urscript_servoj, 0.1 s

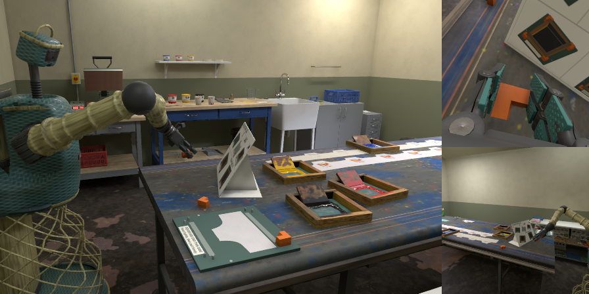R joints 118 31 64 122 60 63 92, 734 8 127, 67 11 -74, 17 -99 1, 43. Torso joints 508. Base. Camera 472 -1653 597, 24 94 -26, 97 -25 1
servoj([2.0664, 0.5374, 1.1118, 2.1260, 1.0411, 1.1065, 1.6120])
rq_move(156)
set_torso([0.508])
set_base([0.000, 0.000, 0.0000])

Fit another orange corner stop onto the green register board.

servoj([2.0947, 0.6459, 1.0768, 2.1625, 1.0414, 1.0737, 1.5428])
rq_move(179)
set_base([0.000, 0.000, -0.0004])
